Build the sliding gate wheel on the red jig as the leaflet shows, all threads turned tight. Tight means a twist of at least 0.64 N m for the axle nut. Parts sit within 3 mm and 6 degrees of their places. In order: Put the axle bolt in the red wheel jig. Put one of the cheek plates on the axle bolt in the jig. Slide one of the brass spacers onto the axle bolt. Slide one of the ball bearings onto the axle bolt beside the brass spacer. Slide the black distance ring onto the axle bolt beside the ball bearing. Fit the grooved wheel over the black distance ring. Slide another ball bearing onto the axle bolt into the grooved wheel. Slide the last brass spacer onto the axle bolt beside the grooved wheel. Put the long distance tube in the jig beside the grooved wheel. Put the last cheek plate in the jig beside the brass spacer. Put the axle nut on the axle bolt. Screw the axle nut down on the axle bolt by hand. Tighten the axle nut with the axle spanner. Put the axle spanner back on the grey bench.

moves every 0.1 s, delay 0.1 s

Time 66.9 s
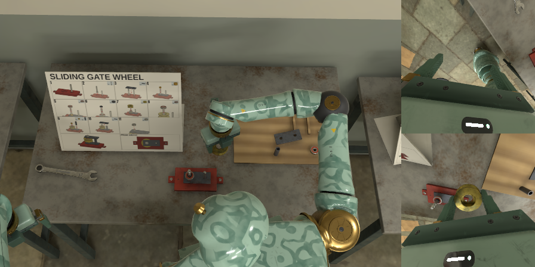C564 R508823392501600500589499546057e579754394 L390779314500600499584500554110e421715249

R458499469500491501500
R464499473500493501500
R472502479500496501500
R480505485500498501500
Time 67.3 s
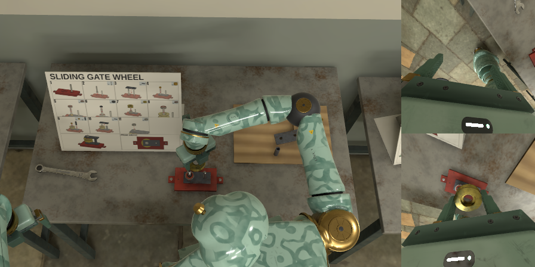C564 R494823381500600500584500555057e566754393 L390779314500600499584500554110e421715249

R489507492
R496507497
R499504499500500500500
hold
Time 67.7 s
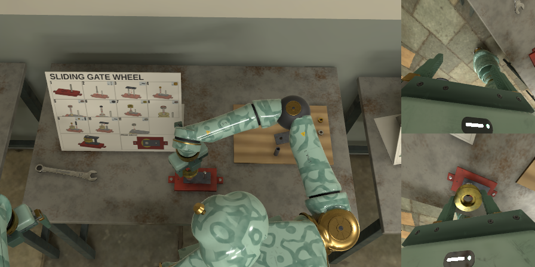C564 R490827378500600500583500555057e560757392 L390779314500600499584500554110e421715249

hold
hold
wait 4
R501500500
R501502500
